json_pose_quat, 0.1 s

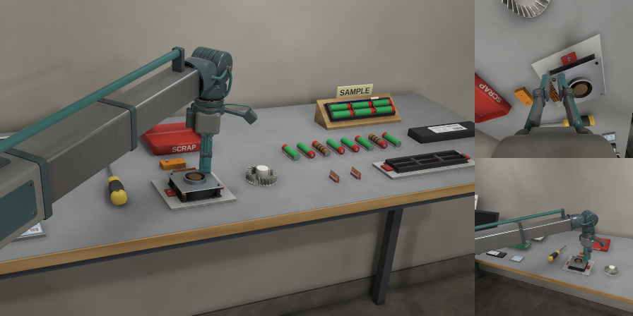R 722 551 849, 0 0 -100, -36 -93 0, 14. Camera 193 -714 1501, 39 82 -42, 91 -40 7
{"arm": {"position": [0.722, 0.551, 0.849], "rotation": [0.000, -0.984, 0.181, 0.001], "gripper": 0.014}}

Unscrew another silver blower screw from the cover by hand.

{"arm": {"rotation": [0.001, -0.851, 0.525, 0.001]}}
